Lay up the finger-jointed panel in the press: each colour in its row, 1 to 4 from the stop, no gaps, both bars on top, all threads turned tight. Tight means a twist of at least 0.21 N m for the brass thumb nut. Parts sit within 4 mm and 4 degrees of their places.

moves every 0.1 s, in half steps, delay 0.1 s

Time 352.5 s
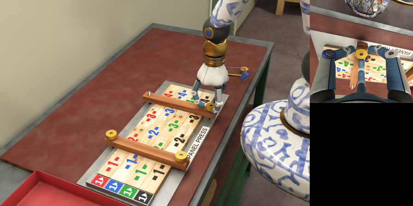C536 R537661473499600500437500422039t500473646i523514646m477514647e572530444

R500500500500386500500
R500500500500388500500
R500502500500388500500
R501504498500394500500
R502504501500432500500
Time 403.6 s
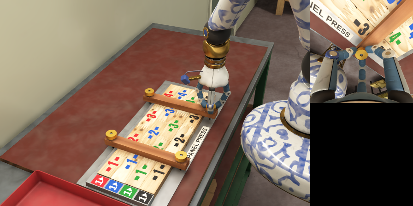C536 R538662473499600500531500595025t500479646i520508646m485512645e561535428

R499498502500580500500
R499498502500548500500
Ri476497489m511483491
hold
Rt501514494i475499489m510481491
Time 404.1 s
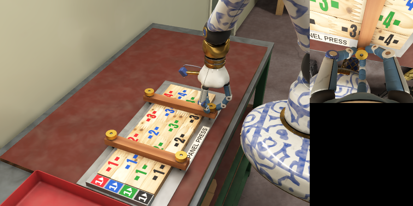C536 R538662472499600500569500573025t500479646i520507646m485513645e558538422

Rt500509496i484496493m509490494
Rt500502499i496500499m502497499
Rt500499500i501500500m499500500
Rt500499500i501501500m498500500
R499500502500502500500t500498500i501502500m498500500
Rt500498500i502502500m498500500
Rt500494500i504504500m493502500
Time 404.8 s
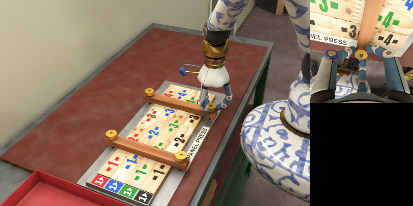C536 R538662473499600500570500572031t500476646i522508646m483515646e557538422

Ri504505500m492501500
Ri503505500
Rm496499501
R500492500
R500472500t500499500i500501500
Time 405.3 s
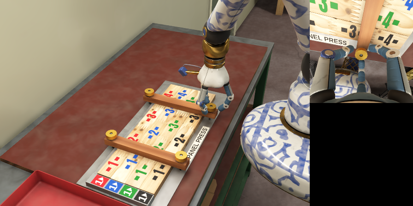C536 R538662473499600500570500572044t500471646i526514646m474515646e557538422

R500448500e542482476
R501424498e558478468
R501412498e563480465
R500412500
R500428500
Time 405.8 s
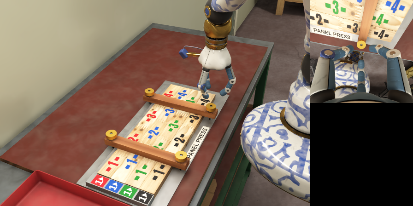C536 R538648472499600500569501572044t500470646i526515646m474515647e569534417

R500458500
hold
hold
hold
hold
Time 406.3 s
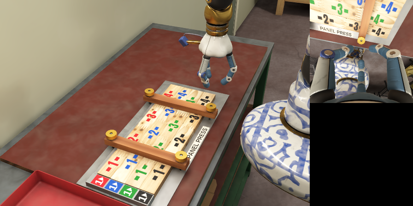C536 R538638473499600500569501572044t500470646i526515646m474515647e574533413

hold
hold
hold
hold
hold
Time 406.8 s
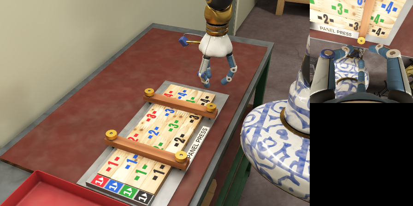C536 R538638472499600500569501572044t500470646i526515646m474515647e574533413

hold
hold
hold
hold
hold
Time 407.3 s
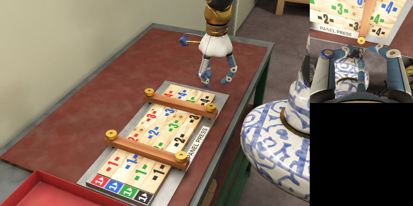C536 R538638472499600500569501572044t500470646i526515646m474515647e574533413

done
